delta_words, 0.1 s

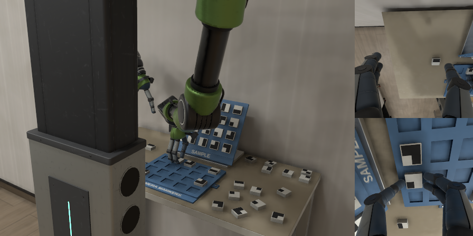R 22 602 1290, 0 100 0, -52 0 -85, 38, tips 0 -27 145, 12 28 146, -12 27 146. L -153 474 1551, 0 100 -1, 78 0 -63, 126, tips 0 75 145, 12 -74 147, -12 -74 147. Base. Camera 632, 1 32 95, 100 -3 0

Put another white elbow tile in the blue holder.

R up 20 tipaway 0 open 1t500499500i500500500m500500500 L right 0 B500500500
